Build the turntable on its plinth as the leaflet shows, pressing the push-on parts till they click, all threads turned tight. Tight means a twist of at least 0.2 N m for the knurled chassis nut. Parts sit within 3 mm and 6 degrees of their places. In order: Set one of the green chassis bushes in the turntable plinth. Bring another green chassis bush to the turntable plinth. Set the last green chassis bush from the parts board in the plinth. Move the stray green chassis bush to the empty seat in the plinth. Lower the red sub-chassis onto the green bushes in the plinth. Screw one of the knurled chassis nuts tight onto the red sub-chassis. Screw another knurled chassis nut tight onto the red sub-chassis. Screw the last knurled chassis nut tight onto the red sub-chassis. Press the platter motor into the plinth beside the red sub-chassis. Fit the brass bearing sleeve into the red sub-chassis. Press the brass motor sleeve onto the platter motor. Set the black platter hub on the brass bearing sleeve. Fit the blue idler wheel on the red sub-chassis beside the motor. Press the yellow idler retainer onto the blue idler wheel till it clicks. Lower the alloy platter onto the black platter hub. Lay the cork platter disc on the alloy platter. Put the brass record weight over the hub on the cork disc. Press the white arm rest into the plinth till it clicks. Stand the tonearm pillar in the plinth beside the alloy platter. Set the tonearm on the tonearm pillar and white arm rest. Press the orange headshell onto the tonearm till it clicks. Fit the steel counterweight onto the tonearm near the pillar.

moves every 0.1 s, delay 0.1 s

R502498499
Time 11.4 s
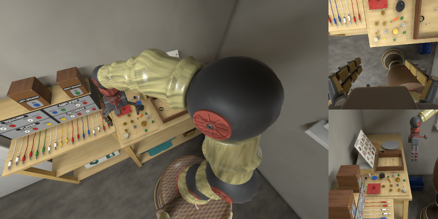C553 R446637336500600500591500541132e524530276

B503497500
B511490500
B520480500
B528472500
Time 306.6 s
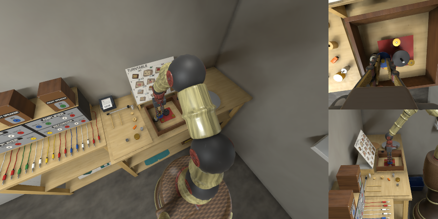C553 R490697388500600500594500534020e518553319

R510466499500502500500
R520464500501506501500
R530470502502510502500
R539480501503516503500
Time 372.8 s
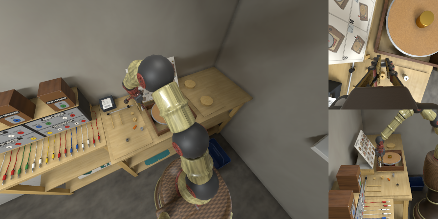C553 R461688398514598513566501425013e500553321

R554487503500506499500
R555488503500505499500
R555487503500505499500
R554487504500505499500
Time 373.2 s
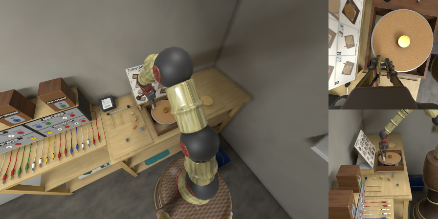C553 R484683399515598512560501420013e512547319

R553487504500506499500
R553487504500506499500
R554487504500505500500
R554487504500505500500
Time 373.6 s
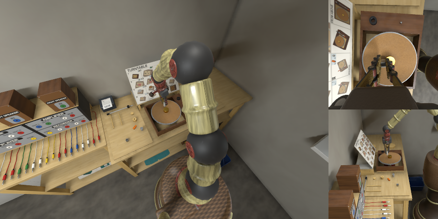C553 R507678402516598511553501415013e523543317

R554488503500506499500
R553489503500506499500
R553494504500506499500
R551502503500507499500
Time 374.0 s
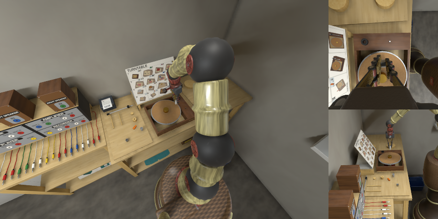C553 R530674404516598509546501411013e532541316

R542516502
R530528502500502499500
R515527500
R504519499
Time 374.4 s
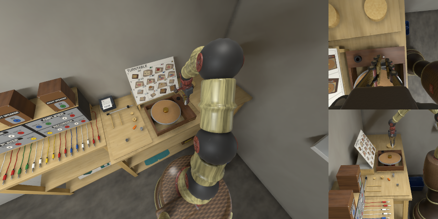C553 R546682405517598507541500409013e537546322

R499510498
R499506498
R500503498
R500501499
